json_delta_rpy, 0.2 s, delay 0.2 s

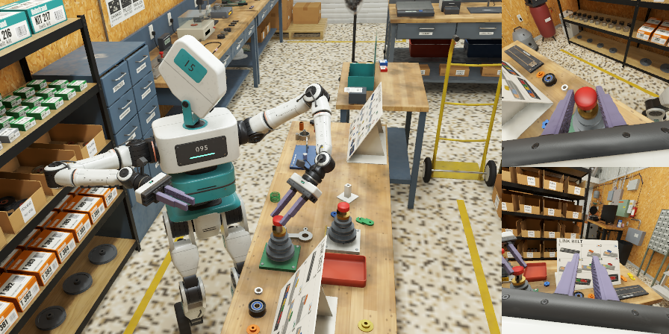R 517 -125 351, 76 64 -10, 64 -77 0, 24. L 497 186 188, 21 -78 -59, -97 -26 0, 43. Base. Camera 1761 -249 1203, -83 23 -51, 30 95 -7

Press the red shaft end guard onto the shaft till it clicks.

{"left": {"position": {"x": 0.1, "y": 0.0, "z": -4.2}, "grip": 0.26}}
